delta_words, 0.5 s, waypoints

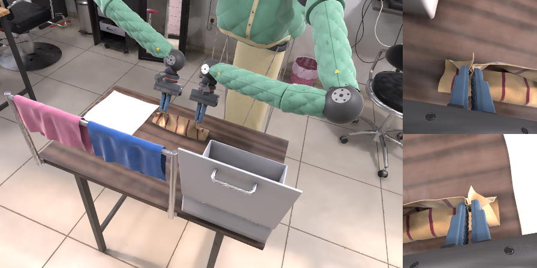R -85 799 968, -17 88 -45, -94 0 35, 6. L 66 797 914, -17 88 -45, -94 0 35, 6. Camera 1653, 7 69 72, 100 -10 0

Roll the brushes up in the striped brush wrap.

R right 10 down 17 away 28 tipnear 14 tipleft 5 close 2 L right 10 down 17 away 29 tipnear 14 tipleft 5 close 1
